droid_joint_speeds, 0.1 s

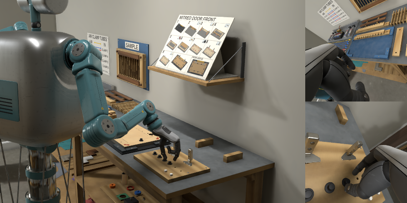R joints -30 27 19 125 -3 -89 79, 233 -497 31, 0 0 -100, 18 -98 0, 13, tips 15 27 124, 15 67 126, 6 43 74. L joints 23 80 -2 136 62 -93 62, 382 382 316, 0 0 -100, -94 -34 0, 21, tips 16 -22 106, 17 -72 108, 7 -44 74. Torso joints 421. Base. Camera -1090 -1182 656, 84 49 -25, 50 -87 0

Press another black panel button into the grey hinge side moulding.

[0.00, 0.00, 0.00, 0.00, 0.00, 0.00, 0.00, 0.86, 0.000, 0.000, 0.000, 0.000, 0.000, 0.000, 0.000, 0.000, 0.000, -0.02, 0.01, 0.01, 0.00, 0.00, 0.01, 0.00, 0.78, 0.000, 0.000, 0.000, 0.000, 0.000, 0.000, 0.000, 0.000, 0.000, 0.000, 0.000, 0.000, 0.00]
